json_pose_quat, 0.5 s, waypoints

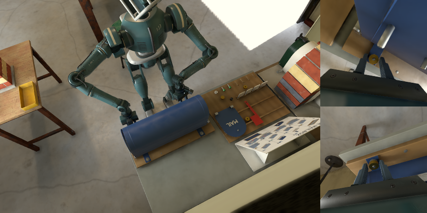R 451 -319 793, 29 0 -96, 9 100 3, 34. L 449 71 793, 39 5 -92, 29 -95 7, 34. Base. Camera 1047 -270 2023, -47 13 -87, 41 91 -9
{"right": {"position": [0.451, -0.319, 0.793], "rotation": [0.147, 0.045, 0.988, 0.008], "gripper": 0.034}, "left": {"position": [0.449, 0.071, 0.793], "rotation": [0.005, 0.968, 0.153, 0.200], "gripper": 0.034}, "base": [0.000, 0.000, 0.000]}

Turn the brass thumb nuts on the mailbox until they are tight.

{"right": {"position": [0.451, -0.318, 0.793], "rotation": [0.141, -0.288, 0.946, -0.042], "gripper": 0.024}, "left": {"position": [0.449, 0.072, 0.794], "rotation": [0.069, 0.861, 0.466, 0.190], "gripper": 0.024}}
